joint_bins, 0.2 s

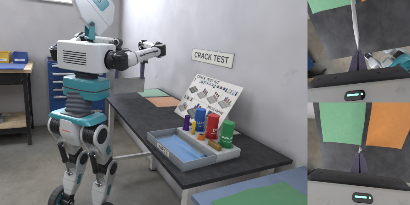R joints 104 27 -96 78 -78 93 95, 533 -147 163, 0 0 -100, -71 -71 0, 2. L joints 107 14 -92 99 -73 90 40, 390 1 164, 0 1 -100, -70 -71 0, 2. Torso joints 359. Base. Camera -1121 -950 489, 89 37 -28, 40 -91 8

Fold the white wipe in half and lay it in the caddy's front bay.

131 145 128 143 129 131 130 3 130 115 131 122 131 129 133 2 128 128 128 128
